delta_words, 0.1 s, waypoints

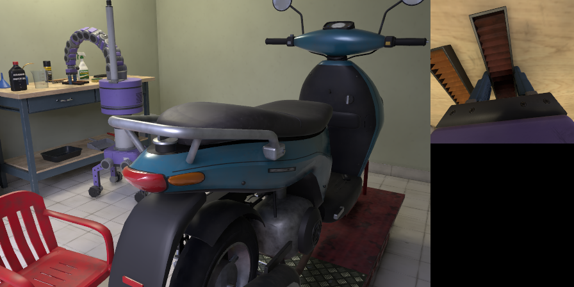R -1280 390 3417, 1 100 0, -37 0 -93, 49. Base. Camera 1306, 0 27 96, 100 0 0

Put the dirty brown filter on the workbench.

R right 0 tipaway 0 open 17 B501500500
